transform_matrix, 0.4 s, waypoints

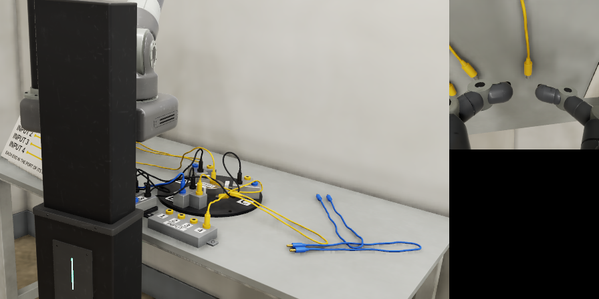R 567 417 81, 9 26 -96, -89 46 4, 26, tips 0 -26 158, 30 124 157, 0 24 160, -30 122 160. Base. Camera -1023 -729 636, 88 38 -30, 41 -91 6
matrix: -0.450 -0.889 0.085 0.567 -0.852 0.456 0.257 0.417 -0.268 0.043 -0.963 0.081; gripper: 0.026; thumb: 0.000 -0.026 0.158; index: 0.030 0.124 0.157; middle: 0.000 0.024 0.160; ring: -0.030 0.122 0.160
base: 0.000 0.000 0.000

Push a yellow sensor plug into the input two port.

matrix: -0.395 -0.912 0.109 0.570 -0.862 0.409 0.298 0.435 -0.317 0.023 -0.948 0.040; ring: -0.030 0.125 0.156
